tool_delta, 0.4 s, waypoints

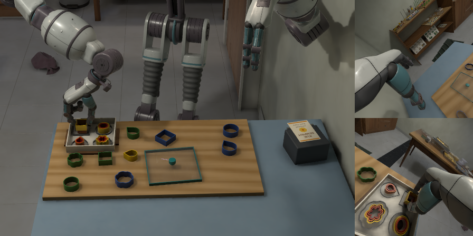R -332 1231 1702, 3 100 1, -100 3 -5, 20, tips 22 29 154, 23 84 155, 9 55 81. L 219 798 1440, 0 100 0, 27 0 96, 119, tips 21 13 152, 30 -130 154, 6 -130 154. Base. Camera 2077, 1 58 81, 100 -1 0

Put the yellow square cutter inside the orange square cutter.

R501501510500500500485t501506499i501494499m500499501 L500500500 B500500500
